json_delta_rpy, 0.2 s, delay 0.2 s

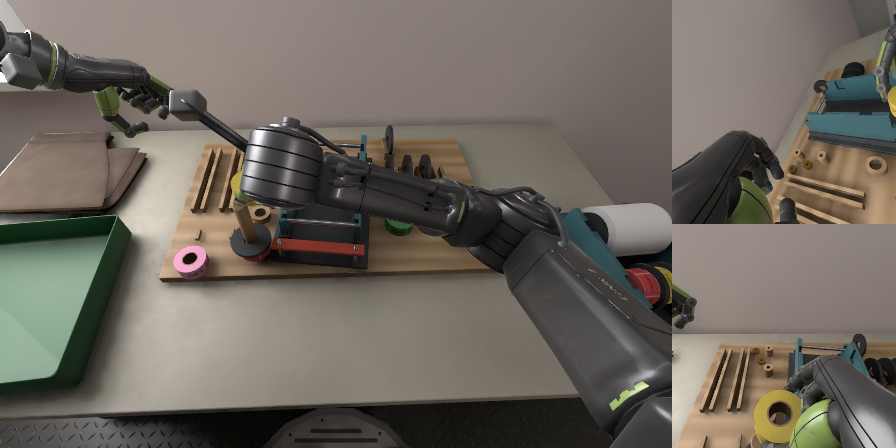R 455 132 193, 17 52 -83, 95 -32 0, 33, tips 15 14 124, 15 79 125, 6 45 62, -10 43 56, -22 42 51. L 567 306 220, 7 -18 -98, -70 69 -18, 11, tips 17 -28 106, 18 -66 107, 6 -43 74, -10 -40 66, -21 -39 59. Base. Head 0 52. Camera 98 3 545, 62 0 -78, 0 -100 0

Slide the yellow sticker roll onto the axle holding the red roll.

{"right": {"position": {"x": -1.6, "y": 2.7, "z": -0.6}, "grip": 0.18}, "left": {"position": {"x": 0.1, "y": -0.4, "z": 0.1}}}
